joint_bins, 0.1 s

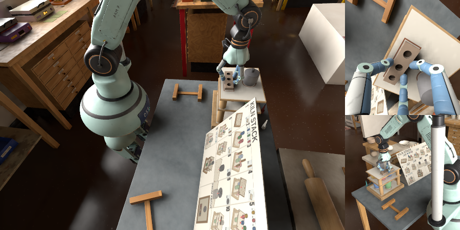R joints -11 26 101 -1 50 11, 482 89 211, -3 -1 -100, 100 1 -3, 37, tips 0 -30 147, 19 15 144, -20 15 144. Torso joints 312. Base. Camera 387 -547 705, -18 62 -76, 98 18 -9

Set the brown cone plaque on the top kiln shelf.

128 129 128 128 127 128 40 128 128 128 128 128 128 128 128 128 128 128 128 128
